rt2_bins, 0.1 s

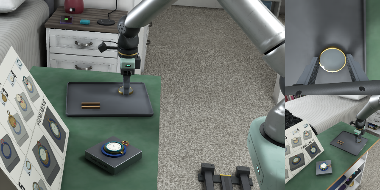R 521 -332 21, 0 0 -100, 11 -99 0, 53. Base. Camera 441 1099 708, 1 -90 -45, -100 -5 6

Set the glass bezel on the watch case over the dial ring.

0 128 130 136 128 128 128 146 128 128 128
